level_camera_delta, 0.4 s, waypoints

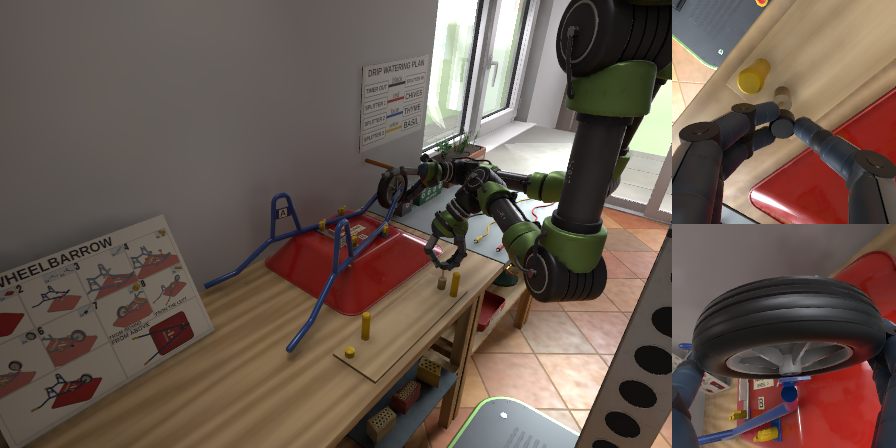R 190 549 1247, -88 45 13, 46 77 45, 126, tips 0 -70 145, 12 76 145, -12 75 146. L 294 639 958, 1 100 0, -100 1 3, 12, tips 0 16 145, 12 -12 146, -12 -14 146. Base. Camera 730, 0 48 88, 100 -1 0

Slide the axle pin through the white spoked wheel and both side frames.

R500500500500500500487t500524504i500477507m500479506 L500500500500500500488t500480491i500515494m500516493 B500500500
